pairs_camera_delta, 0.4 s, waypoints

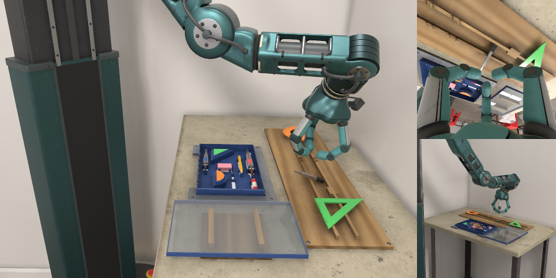R 223 35 799, -18 89 41, -3 42 -91, 22, tips 0 -20 137, 17 10 136, -16 9 137. Base. Camera 427, 2 -91 -41

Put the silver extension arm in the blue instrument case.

position x=+0 y=+43 z=+19 rotation rx=-0.5 ry=+0.1 rz=-0.3 grip=-1 thumb thumb_x=+0 thumb_y=+0 thumb_z=-1 index index_x=+0 index_y=+0 index_z=+0 middle middle_x=+0 middle_y=+0 middle_z=+0
